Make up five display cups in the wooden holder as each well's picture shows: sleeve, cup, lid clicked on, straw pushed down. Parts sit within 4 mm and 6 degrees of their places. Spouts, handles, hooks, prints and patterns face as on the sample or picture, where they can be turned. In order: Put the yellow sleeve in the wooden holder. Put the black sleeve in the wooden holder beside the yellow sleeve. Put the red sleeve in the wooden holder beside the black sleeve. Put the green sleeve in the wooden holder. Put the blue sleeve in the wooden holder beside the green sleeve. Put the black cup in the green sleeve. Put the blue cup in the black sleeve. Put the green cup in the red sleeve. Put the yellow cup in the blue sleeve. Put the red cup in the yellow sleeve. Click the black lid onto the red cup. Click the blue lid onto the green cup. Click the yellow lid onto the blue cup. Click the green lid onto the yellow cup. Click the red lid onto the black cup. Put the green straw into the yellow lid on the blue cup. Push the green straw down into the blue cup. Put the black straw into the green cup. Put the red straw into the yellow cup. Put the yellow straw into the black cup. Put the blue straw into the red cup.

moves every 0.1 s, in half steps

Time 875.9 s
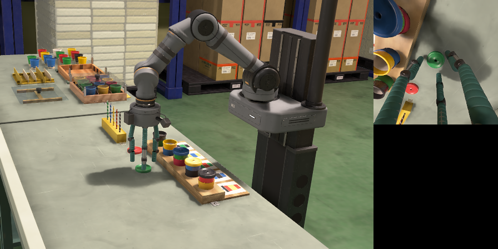C520 R475670622500600500512500401069e516556634

R500512500
R500524500
R500524500
R500518498
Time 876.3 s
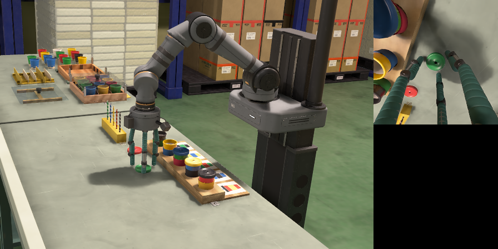C520 R475674622500600500512500401069e515558634

hold
R500502500
hold
R500500500500500500476
hold
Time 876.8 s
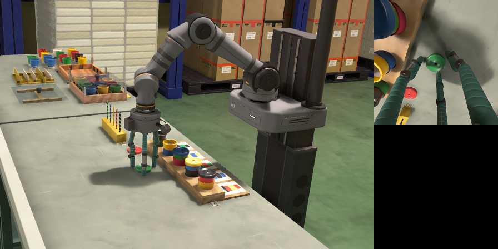C520 R475675622500600500512500401069e514559634

hold
hold
hold
hold
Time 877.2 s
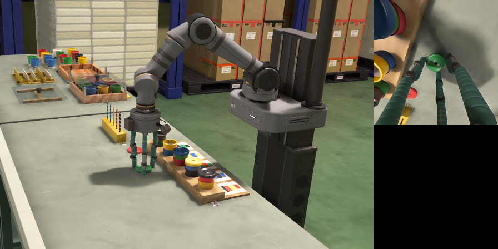C520 R475675622500600500512500401055e514559634

hold
hold
hold
hold
R500486500
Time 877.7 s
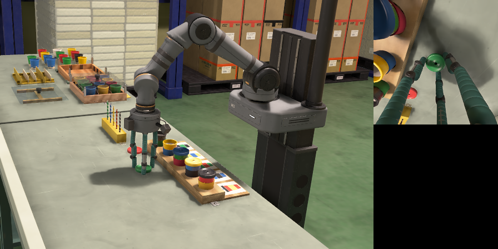C520 R475675622500600500512500401054e514559634

R500466502
R505436505
R514414513
R531414530
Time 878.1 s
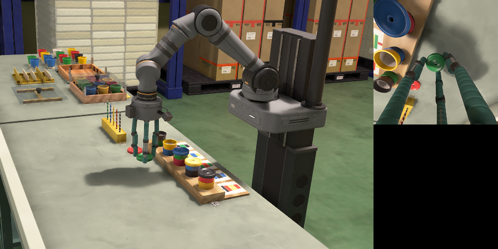C520 R476663623499600500512500401054e520551636

R550428550
R565454565
R573482570
R562500560
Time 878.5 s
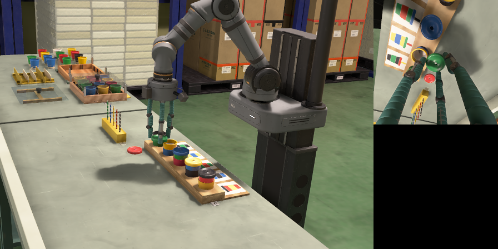C520 R489652636499600499512499401054e534540644

R547508545
R530512528
R514512515
R505508505
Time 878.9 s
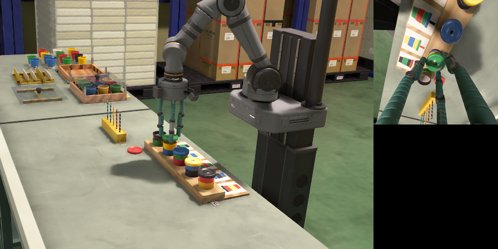C520 R496654643500600500512500401054e537538647

hold
hold
hold
R500508500
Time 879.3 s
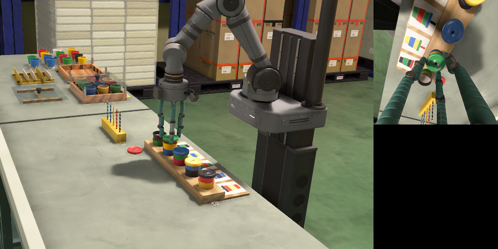C520 R496654643500600500512500401054e537538647

R498516500
R500522500
R500522500
R500518500
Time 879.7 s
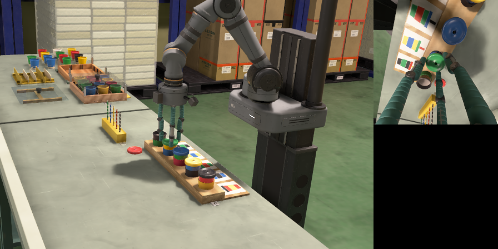C520 R496658643500600500512500401054e535539647

R500520500
hold
R500520500
Re496512499
